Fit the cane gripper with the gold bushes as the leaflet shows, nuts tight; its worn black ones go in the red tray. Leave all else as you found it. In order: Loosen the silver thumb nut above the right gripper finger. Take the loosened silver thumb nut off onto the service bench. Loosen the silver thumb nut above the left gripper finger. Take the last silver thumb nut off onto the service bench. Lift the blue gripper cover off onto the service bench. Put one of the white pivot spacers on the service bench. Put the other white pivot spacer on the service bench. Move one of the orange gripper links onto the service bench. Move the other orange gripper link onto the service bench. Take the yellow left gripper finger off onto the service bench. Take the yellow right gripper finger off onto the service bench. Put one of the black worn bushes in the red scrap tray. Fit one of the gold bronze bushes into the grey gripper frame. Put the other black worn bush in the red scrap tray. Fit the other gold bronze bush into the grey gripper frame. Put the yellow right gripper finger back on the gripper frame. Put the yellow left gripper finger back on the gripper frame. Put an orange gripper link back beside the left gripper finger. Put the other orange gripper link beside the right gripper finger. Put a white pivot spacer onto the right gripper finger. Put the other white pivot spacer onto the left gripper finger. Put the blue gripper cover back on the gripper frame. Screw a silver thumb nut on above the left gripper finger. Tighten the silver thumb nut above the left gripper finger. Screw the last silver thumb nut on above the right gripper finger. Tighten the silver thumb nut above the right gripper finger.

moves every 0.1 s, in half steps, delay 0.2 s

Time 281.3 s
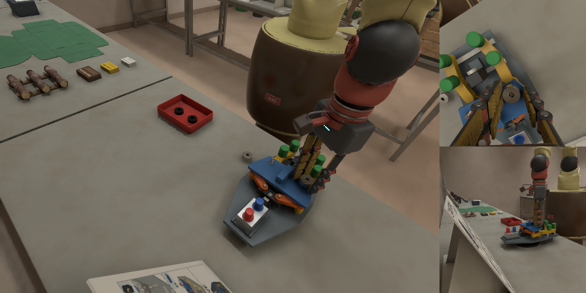C544 R556595329500600500545500411035e567440389

R498496502500436500500
R500496502500478500500
hold
R501496504500500500482
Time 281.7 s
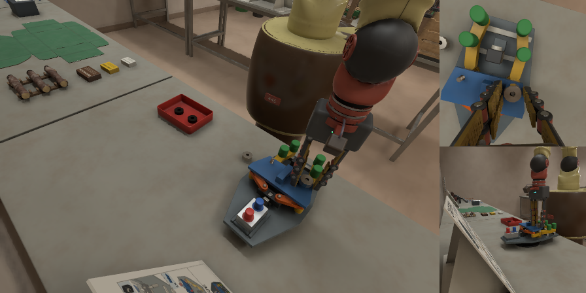C544 R556595329500600500592500460035e567440389

hold
hold
hold
hold
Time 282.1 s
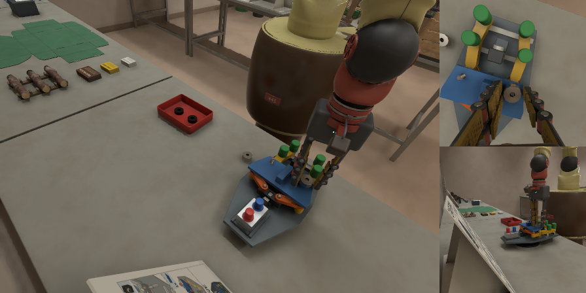C544 R556595329500600500592500462035e567440389

hold
hold
hold
hold
